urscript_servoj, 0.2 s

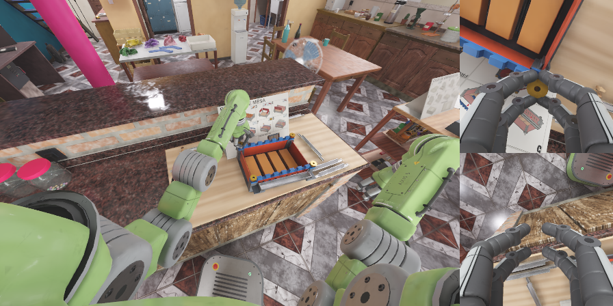R joints 37 -6 96 25 118 151 -24, 440 -462 1111, 0 0 -100, -26 96 0, 14, tips 18 -15 147, 18 15 147, -18 15 147, -18 -15 147. L joints -13 26 68 8 45 -120 12, 635 49 1088, 8 -9 -99, -73 67 -12, 0, tips 19 9 146, 18 -6 146, -18 -6 146, -18 7 146. Torso joints 820. Base. Camera 110 11 1661, 62 11 -78, 17 -99 0
servoj([0.6382, -0.1088, 1.6683, 0.4290, 2.0553, 2.6315, -0.4235]) # right
rq_move(227) # right
set_thumb([0.018, -0.015, 0.147]) # right
set_index([0.018, 0.015, 0.147]) # right
set_middle([-0.018, 0.015, 0.147]) # right
set_ring([-0.018, -0.015, 0.147]) # right
servoj([-0.2284, 0.4624, 1.1916, 0.1429, 0.7831, -2.0868, 0.2072]) # left
rq_move(255) # left
set_thumb([0.019, 0.009, 0.146]) # left
set_index([0.018, -0.006, 0.146]) # left
set_middle([-0.018, -0.006, 0.146]) # left
set_ring([-0.018, 0.007, 0.146]) # left
set_torso([0.820])
set_base([0.000, 0.000, 0.0000])

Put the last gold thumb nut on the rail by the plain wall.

servoj([0.6389, -0.1126, 1.6727, 0.4292, 2.0545, 2.6328, -0.4251]) # right
servoj([-0.2300, 0.4598, 1.1822, 0.1468, 0.7734, -2.0793, 0.2027]) # left
set_thumb([0.018, 0.007, 0.145]) # left
set_index([0.018, 0.000, 0.144]) # left
set_middle([-0.018, -0.001, 0.144]) # left
set_ring([-0.018, 0.001, 0.144]) # left
set_base([0.000, 0.000, 0.0003])
